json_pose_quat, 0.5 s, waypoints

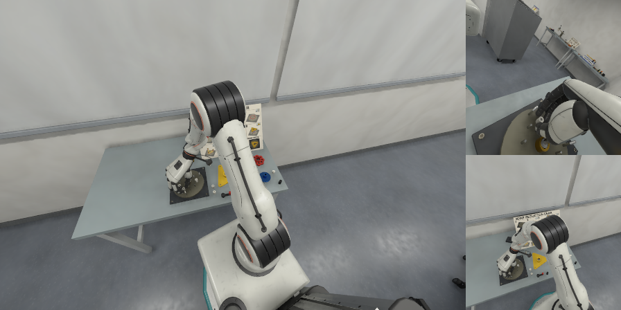R 487 168 44, -2 7 -100, -25 96 7, 9, tips 21 52 176, 34 85 178, 8 80 177, -14 61 80, -31 59 72. Camera 10 121 804, 56 -30 -77, -47 -88 0
{"arm": {"position": [0.487, 0.168, 0.044], "rotation": [0.008, 0.129, -0.991, -0.034], "gripper": 0.009, "thumb": [0.021, 0.052, 0.176], "index": [0.034, 0.085, 0.178], "middle": [0.008, 0.080, 0.177], "ring": [-0.014, 0.061, 0.080], "little": [-0.031, 0.059, 0.072]}}

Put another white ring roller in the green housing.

{"arm": {"position": [0.487, 0.168, 0.055], "rotation": [0.008, 0.120, -0.992, -0.034], "gripper": 0.019, "thumb": [0.021, 0.047, 0.177], "index": [0.034, 0.088, 0.178], "middle": [0.009, 0.087, 0.178], "ring": [-0.014, 0.058, 0.090], "little": [-0.031, 0.056, 0.082]}}
